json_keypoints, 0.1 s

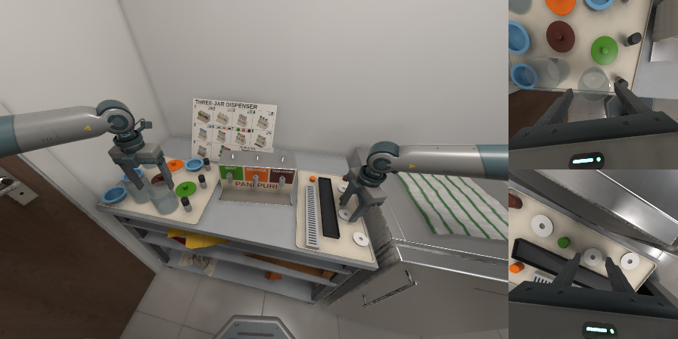R 519 -338 36, 0 0 -100, -99 -15 0, 61. L 537 371 132, 0 0 -100, 4 -100 0, 100. Base. Head 2 42. Camera 138 3 583, 74 3 -67, 4 -100 0
{"right": {"points": [519.0, -338.2, 156.2, 559.5, -331.9, 36.4, 479.3, -343.9, 36.1]}, "left": {"points": [536.4, 371.3, 252.4, 539.2, 311.3, 132.4, 534.1, 431.2, 132.4]}, "base": [0.0, 0.0, 0.000], "head": [0.036, 0.734]}

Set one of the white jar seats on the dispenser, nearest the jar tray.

{"right": {"points": [520.0, -338.1, 151.4, 560.4, -331.8, 31.5, 480.2, -343.8, 31.3]}, "left": {"points": [536.4, 371.2, 252.5, 539.2, 311.3, 132.5, 534.1, 431.1, 132.5]}, "base": [0.0, -0.2, 0.000]}
